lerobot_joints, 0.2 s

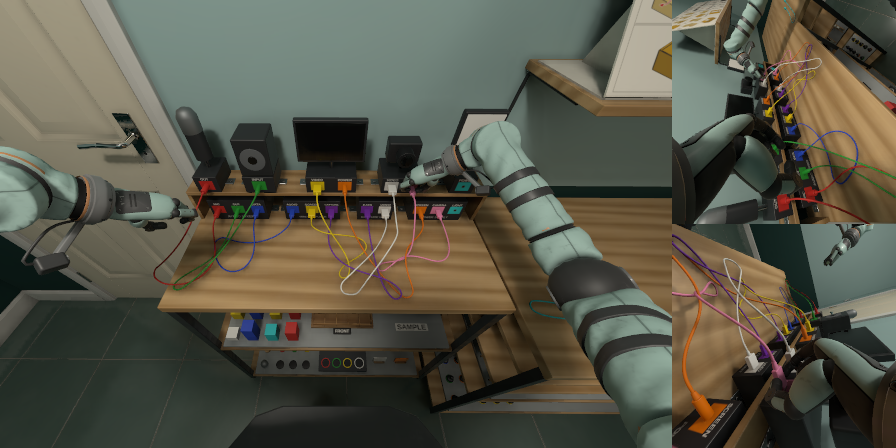R joints 57 37 -18 68 110 -94 -56, 627 -190 945, 40 10 -91, -11 99 6, 2, tips 19 29 91, 15 49 92, 6 37 53. L joints 103 106 -101 130 104 -36 -23, 440 293 1026, 40 17 -90, -37 93 1, 10, tips 14 -23 90, 15 -56 91, 6 -37 62. Torso joints 242. Base. Head 0 41. Camera 141 1 1365, 66 0 -75, 0 -100 0
{"right_j1.pos": 57.1, "right_j2.pos": 37.1, "right_j3.pos": -18.1, "right_j4.pos": 68.0, "right_j5.pos": 110.3, "right_j6.pos": -93.7, "right_j7.pos": -56.2, "right_grip.pos": 3, "right_thumb_x.pos": 19.2, "right_thumb_y.pos": 28.7, "right_thumb_z.pos": 91.1, "right_index_x.pos": 15.3, "right_index_y.pos": 49.2, "right_index_z.pos": 91.6, "right_middle_x.pos": 5.6, "right_middle_y.pos": 37.5, "right_middle_z.pos": 53.0, "left_j1.pos": 103.2, "left_j2.pos": 106.0, "left_j3.pos": -101.2, "left_j4.pos": 130.3, "left_j5.pos": 103.9, "left_j6.pos": -35.9, "left_j7.pos": -23.2, "left_grip.pos": 13, "left_thumb_x.pos": 14.4, "left_thumb_y.pos": -23.4, "left_thumb_z.pos": 90.2, "left_index_x.pos": 14.7, "left_index_y.pos": -56.2, "left_index_z.pos": 91.3, "left_middle_x.pos": 5.7, "left_middle_y.pos": -36.7, "left_middle_z.pos": 62.3, "t1.pos": 242.4, "forward.pos": 0.0, "left.pos": 0.0, "turn_left.pos": 0.0, "pan.pos": 0.0, "tilt.pos": 41.3}

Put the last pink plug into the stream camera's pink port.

{"right_j1.pos": 58.3, "right_j2.pos": 36.4, "right_j3.pos": -18.1, "right_j4.pos": 65.4, "right_j5.pos": 110.2, "right_j6.pos": -93.8, "right_j7.pos": -57.5, "right_grip.pos": 0, "right_thumb_x.pos": 19.1, "right_thumb_y.pos": 54.2, "right_thumb_z.pos": 71.6, "right_index_x.pos": 21.2, "right_index_y.pos": 25.4, "right_index_z.pos": 71.5, "right_middle_x.pos": 5.6, "right_middle_y.pos": 37.5, "right_middle_z.pos": 52.9, "left_j1.pos": 103.1, "left_j2.pos": 105.7, "left_j3.pos": -101.2, "left_j4.pos": 130.0, "left_j5.pos": 104.1, "left_j6.pos": -35.9, "left_j7.pos": -23.3, "left_grip.pos": 13, "left_thumb_x.pos": 14.4, "left_thumb_y.pos": -23.3, "left_thumb_z.pos": 90.2, "left_index_x.pos": 14.6, "left_index_y.pos": -55.8, "left_index_z.pos": 91.3, "left_middle_x.pos": 5.7, "left_middle_y.pos": -36.7, "left_middle_z.pos": 62.4, "t1.pos": 242.4, "forward.pos": 0.1, "left.pos": -0.1, "turn_left.pos": 0.0, "pan.pos": 0.0, "tilt.pos": 41.3}
